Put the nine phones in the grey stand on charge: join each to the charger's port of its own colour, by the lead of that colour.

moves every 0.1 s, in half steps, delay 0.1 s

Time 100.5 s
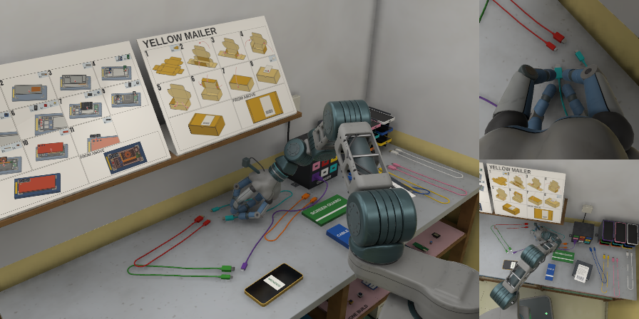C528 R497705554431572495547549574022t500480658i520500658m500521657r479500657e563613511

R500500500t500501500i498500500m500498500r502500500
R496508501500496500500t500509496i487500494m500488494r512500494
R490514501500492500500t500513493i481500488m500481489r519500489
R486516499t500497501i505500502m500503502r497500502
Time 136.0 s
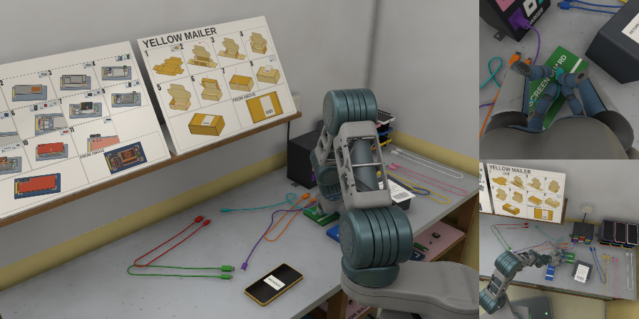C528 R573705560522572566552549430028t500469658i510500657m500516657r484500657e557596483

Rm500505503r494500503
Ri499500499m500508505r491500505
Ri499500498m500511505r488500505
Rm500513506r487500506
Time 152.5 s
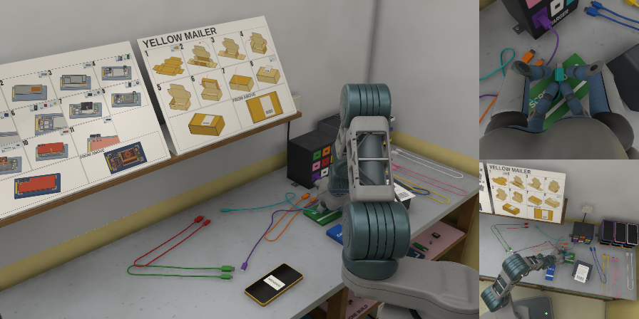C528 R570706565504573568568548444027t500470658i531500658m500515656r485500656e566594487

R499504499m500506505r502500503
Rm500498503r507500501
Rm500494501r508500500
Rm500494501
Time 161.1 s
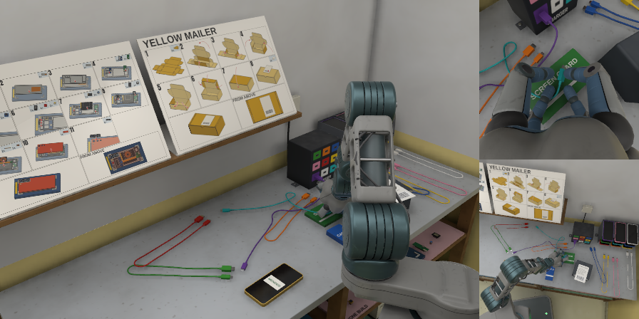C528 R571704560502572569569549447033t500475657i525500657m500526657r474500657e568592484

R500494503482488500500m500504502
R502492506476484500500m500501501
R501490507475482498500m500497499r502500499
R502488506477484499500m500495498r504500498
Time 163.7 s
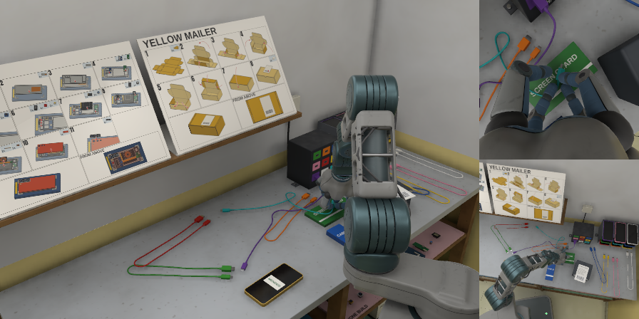C528 R571704561502588547568533435029t500470657i512500658m500518657r482500657e569589486

R490504504
R489504502
R489506502
R491508502
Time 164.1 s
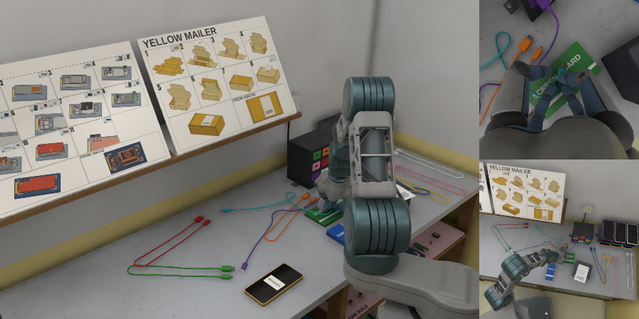C528 R569705562502589546568533434029t500470657i512500658m500518657r482500657e568590487

R496508501
R497506500
Rm500500501r499500501
Ri500500499
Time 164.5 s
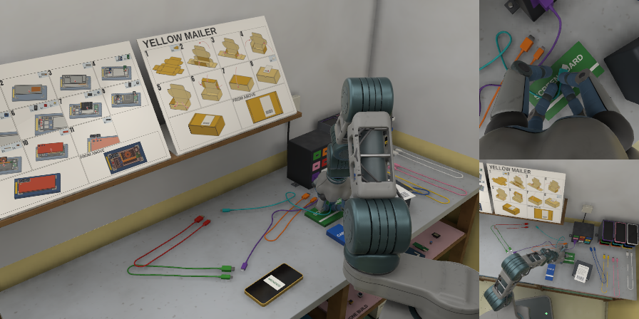C528 R569705562503588547568533434029t500470657i512500658m500518657r483500657e567591487

Rm500501501r498500502
Ri499500499
Rm500504502r496500502
Rt500511500m500505502r494500502
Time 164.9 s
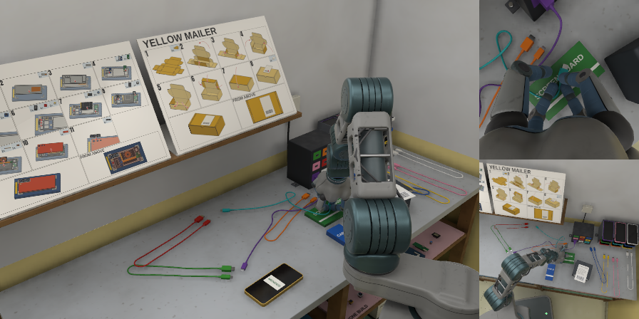C528 R568705562503588547568533434028t500470657i512500657m500517657r484500657e567591487

Rt500515501i500500501m500506502r493500503
Rt500516500m500507502r492500503
Rt500511500m500508503r491500503
Ri501500501m500508502r490500503
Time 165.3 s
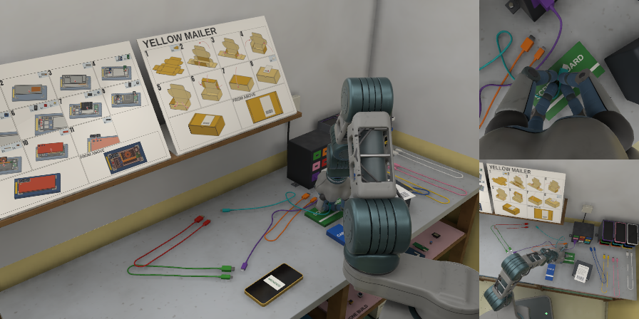C528 R568705562502588547568533434014t500485658i511500657m500518657r483500658e567591487

Rr490500502
Rt500501499
hold
hold
hold
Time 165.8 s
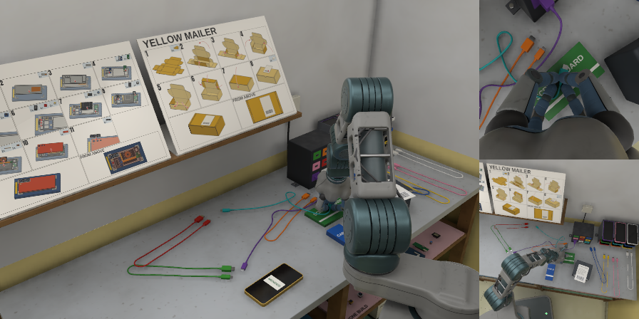C528 R568705562502588547568533434013t500487658i512500658m500519657r480500657e567591487

R501506499503508500500
R501504499508516501500
R500504500514522498500
R500504503516522497500
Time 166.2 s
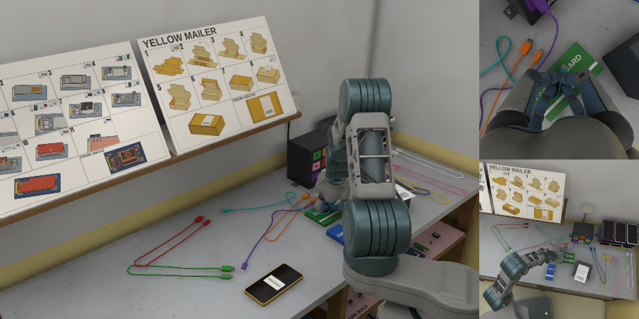C528 R569705562506586550563536431014t500487658i512500658m500521658r479500657e566591486

R501504504517518495500
R501506504517512495500
R503512503511506498500
R503516503
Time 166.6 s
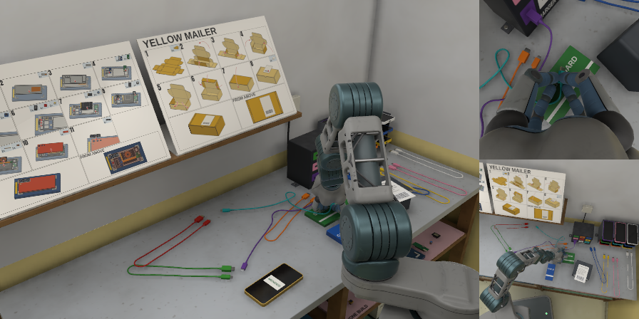C528 R569705563514580559556543429015t500487658i512500658m500522658r478500658e560593485

Rm500494500r507500500
Ri499500499m500491499r509500500
Rm500490500r509500500
Rm500495501r506500501
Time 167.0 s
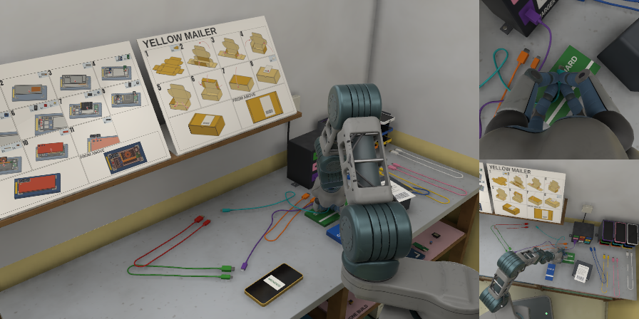C528 R569706563514579559556543429008t500487658i512500658m500514657r486500657e560594485

Rt500503499m500500501r501500501
Rt500504499m500504501r497500501
Rt500495500i506500500m500505499r495500499
Rt500484499i514500500m500514499r486500499
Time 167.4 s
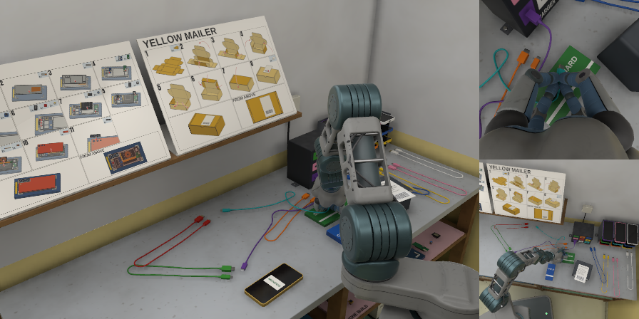C528 R569706563514579560556543429007t500488658i512500658m500514658r486500658e560594485

R503506500t500482499m500516499r484500499
R501504499t500490500m500517501r483500501
R500502497t500499500m500515502r484500502
R500500497m500513503r486500503
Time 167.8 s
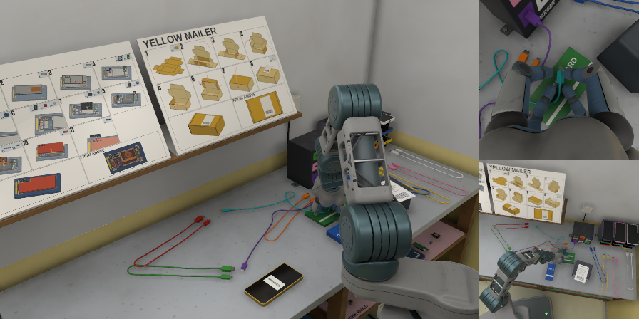C528 R569705564514579560556544429032t500472657i525500658m500523654r477500654e560594485

R500500497t500502500m500512504r488500504
R504494499490496501500
R507490499481492503500m500508504r492500504
R508488503480492504500m500505503r495500503
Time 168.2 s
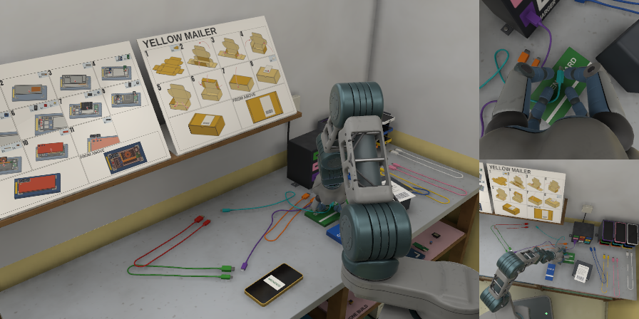C528 R570704563512583555557539428040t500474657i526500658m500533658r467500657e562592485

R508486503484492503500m500499502r499500502
R504488502489494502500m500493500r507500500
R504492502m500491499r509500499
R501498501m500493498
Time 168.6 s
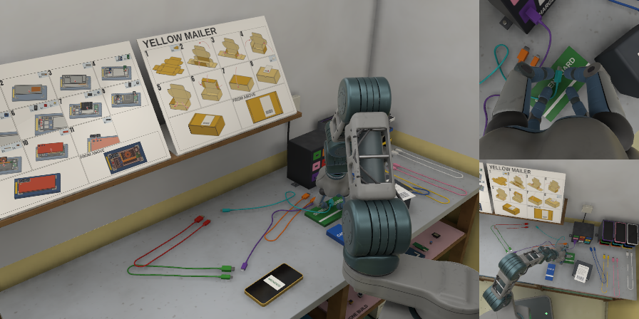C528 R571701564509587548559534427036t500474657i526500658m500530659r470500659e565590485

R500500500499500501500r504500499
hold
hold
Rt500495500i491500501m500492500r509500500
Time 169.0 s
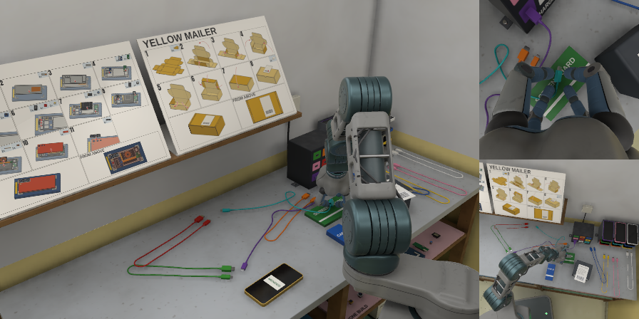C528 R571701564508588547559534427033t500474657i526500658m500526657r474500658e565590485

hold
Ri491500500
Ri491500499
hold
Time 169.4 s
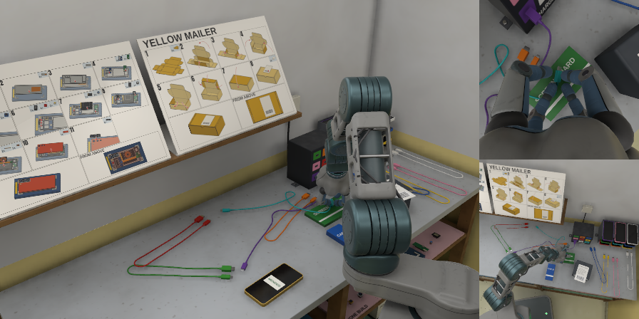C528 R571701564508588547559534427030t500470657i517500658m500519658r482500658e565590485

hold
hold
hold
hold
R496506501499494501500
